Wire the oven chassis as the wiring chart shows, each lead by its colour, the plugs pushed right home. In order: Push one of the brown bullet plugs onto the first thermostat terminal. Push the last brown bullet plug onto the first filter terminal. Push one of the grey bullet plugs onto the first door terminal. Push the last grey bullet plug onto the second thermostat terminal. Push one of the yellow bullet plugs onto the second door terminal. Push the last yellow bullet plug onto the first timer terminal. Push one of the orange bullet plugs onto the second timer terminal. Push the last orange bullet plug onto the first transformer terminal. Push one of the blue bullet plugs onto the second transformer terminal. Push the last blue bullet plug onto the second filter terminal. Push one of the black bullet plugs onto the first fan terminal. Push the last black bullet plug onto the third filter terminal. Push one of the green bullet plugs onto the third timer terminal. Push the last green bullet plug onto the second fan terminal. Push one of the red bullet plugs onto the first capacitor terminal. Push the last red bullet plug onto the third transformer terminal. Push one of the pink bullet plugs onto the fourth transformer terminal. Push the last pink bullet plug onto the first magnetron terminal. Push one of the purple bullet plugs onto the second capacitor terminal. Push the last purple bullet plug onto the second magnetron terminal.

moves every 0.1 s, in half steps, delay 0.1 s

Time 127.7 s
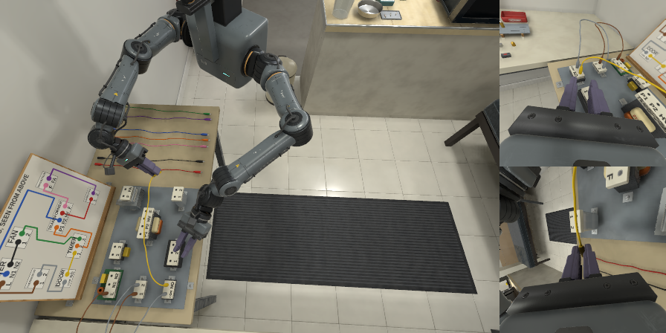C564 R412707341557579477418556489010e391658437 L439713272452544424415500553024e535665362

R521522511495476515500 L513486563525512486500
R507510505494480514500 L512496562529512485500
R497500500494486511500 L513500560532508485500
R486490494491490508500 L516496563531506483500
R478482490490492506500 L519490566531504483500
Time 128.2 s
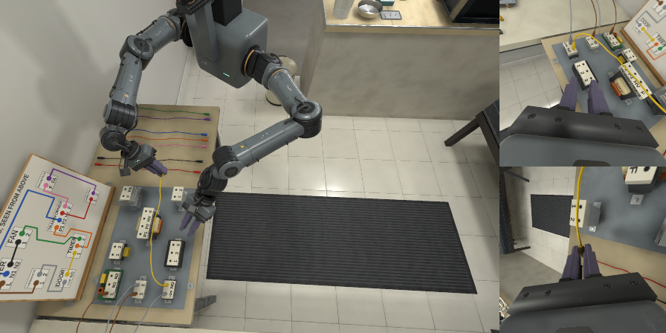C564 R414710342550585482415543469010e393654438 L444710291454568444420496560024e541656365

R477480489493496504500 L519484558528500486500
R481482490494498502500 L519482542519498488500
R490490495 L511490522510498494500
R496496498
L499500501
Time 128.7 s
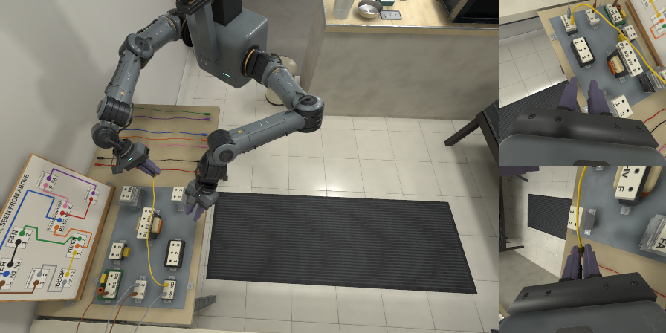C564 R410706340548585479415540465010e393653438 L448707301460579454420494559024e541652367

Le497490503
hold
hold
hold
R497500500 B500500501
R494500502 B500500502
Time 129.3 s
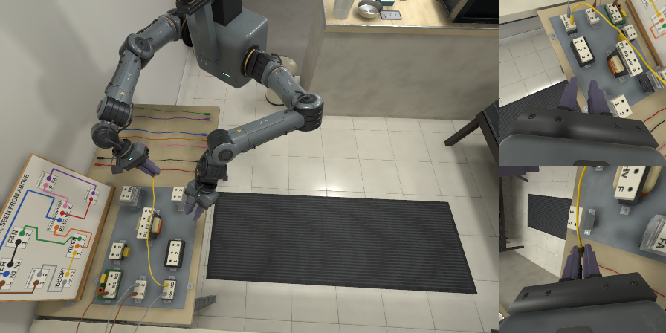C564 R410706340548585480415540465010e394653438 L447707301460579454420493559024e541651367

R493502504500502500500 B500501504
R488500505 B500501505
R486500505500502500500 B500500506
R484500506500504500500 B500500508
R479500510500504500500 B500500510
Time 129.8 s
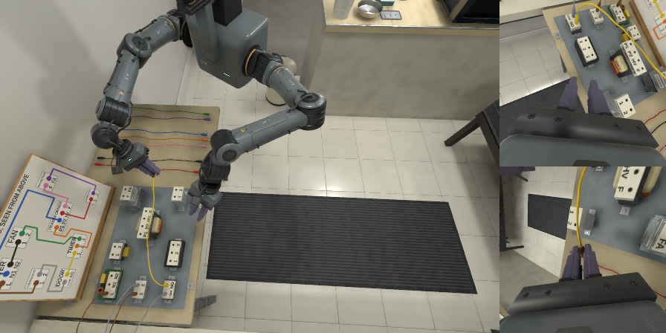C564 R410707340548585479415540465010e391652437 L452707300461579453418493557024e543651368

R477498509500504500500 B500500511
R475500511500506500500 B500500512
R472500513500506500500 B500501513
R470500514500506500500 B500501514
R467500513500506500500 B500501515
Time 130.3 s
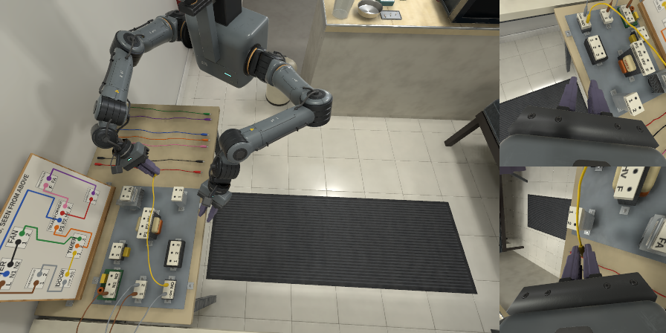C564 R410706340548585479415540466010e386649437 L461707299463579452416493553024e549651372

R465500514500506500500 B499500517
R462500516500506500500 B499500518
R460500519500508500500 B500501519
R459500519500508500500 B500501519
R458498517500508500500 B500500520
